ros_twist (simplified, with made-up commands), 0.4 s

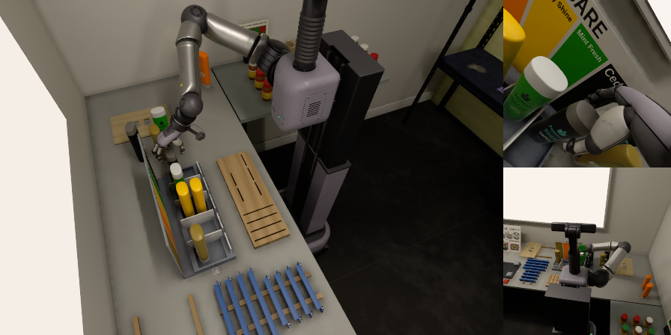R 489 -40 150, 1 1 -100, 100 1 1, 59, tips 13 4 104, 20 75 106, 6 75 105, -8 34 55. Base. Camera 495 666 955, -24 -55 -80, -93 37 1

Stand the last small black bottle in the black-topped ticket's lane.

twist: {linear: {x: -0.005, y: -0.022, z: 0.104}, angular: {x: 0.00, y: 0.00, z: -0.17}}
gripper: {position: 0.059}
thumb: {thumb_x: 0.000, thumb_y: 0.000, thumb_z: 0.000}
index: {index_x: 0.000, index_y: 0.000, index_z: 0.000}
middle: {middle_x: 0.000, middle_y: 0.000, middle_z: 0.000}
ring: {ring_x: 0.000, ring_y: 0.000, ring_z: 0.000}
cmd_vel: {linear: {x: 0.000, y: 0.000}, angular: {z: 0.000}}
